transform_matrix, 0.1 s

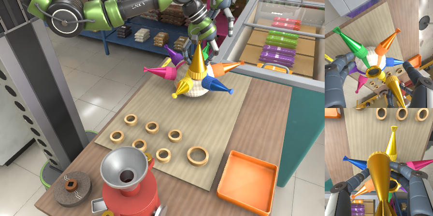R 644 155 234, 0 -2 -100, -99 -12 0, 40, tips 0 -27 144, 12 31 147, -12 29 146. L 651 366 250, 16 -27 -95, 81 -51 28, 110, tips 0 64 145, 12 -63 146, -12 -63 146. Base. Camera 858 -540 688, -34 64 -69, 90 44 -3
right matrix: 0.118 -0.993 0.002 0.644 -0.993 -0.118 -0.016 0.155 0.016 0.000 -1.000 0.234; gripper: 0.040; thumb: 0.000 -0.027 0.144; index: 0.012 0.031 0.147; middle: -0.012 0.029 0.146
left matrix: 0.561 0.812 0.160 0.651 0.816 -0.511 -0.271 0.366 -0.139 0.283 -0.949 0.250; gripper: 0.110; thumb: 0.000 0.064 0.145; index: 0.012 -0.063 0.146; middle: -0.012 -0.063 0.146
base: 0.000 0.000 0.000

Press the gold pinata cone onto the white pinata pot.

right matrix: 0.152 -0.988 -0.005 0.615 -0.988 -0.152 -0.011 0.217 0.010 0.006 -1.000 0.255; gripper: 0.025; thumb: 0.000 0.001 0.132; index: 0.012 0.004 0.138; middle: -0.012 0.003 0.138
left matrix: 0.561 0.812 0.160 0.651 0.816 -0.511 -0.272 0.365 -0.139 0.283 -0.949 0.250; thumb: 0.000 0.065 0.145
